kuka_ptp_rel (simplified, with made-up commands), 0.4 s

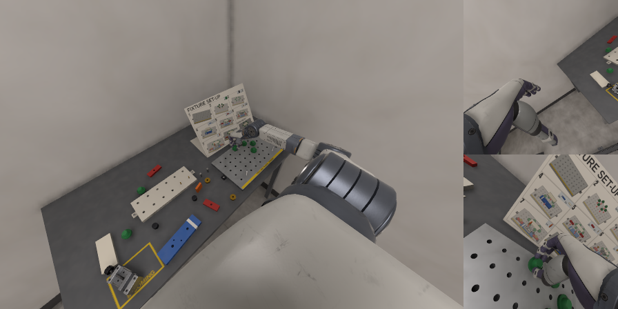R joints 3 55 -11 82 59 -40 -3, 526 -504 60, 4 2 -100, 100 1 4, 17, tips 15 30 124, 24 62 126, 6 62 125, -10 42 56, -22 42 51. L joints -33 71 82 117 89 -103 9, 332 511 484, 0 0 -100, -100 0 0, 96, tips 15 12 123, 21 -106 124, 4 -106 125, -13 -107 122, -28 -104 102. Torso joints 874. Base. Head -45 50. Camera 105 -54 721, 45 -45 -77, -71 -71 0

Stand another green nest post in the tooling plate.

R: PTP_REL {A1 0.35, A2 -0.78, A3 -0.49, A4 -0.95, A5 -0.26, A6 0.58, A7 -0.55}
R: GRIP(2.4)
